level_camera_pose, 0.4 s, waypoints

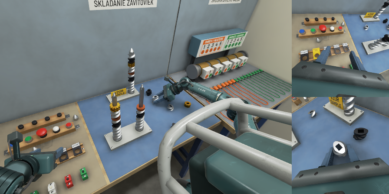R 104 631 729, -76 65 3, 3 0 100, 40. L -294 507 284, -9 66 75, 99 -1 12, 62. Base. Camera 651, 5 64 76, 100 -7 0
R526658432424565503503500600040 L426627321491566575599499512062 B500500500

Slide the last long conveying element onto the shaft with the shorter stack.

R526655432424565503503500600000
